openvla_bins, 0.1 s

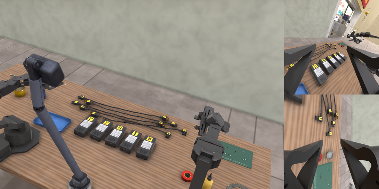R 284 148 1387, -27 19 95, 29 -92 27, 38. L -412 -62 1350, 93 -1 36, 35 27 -90, 66. Camera 1072, 10 -82 -56

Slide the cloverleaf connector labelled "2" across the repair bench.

128 130 145 126 122 90 146 128 128 128 128 128 128 255
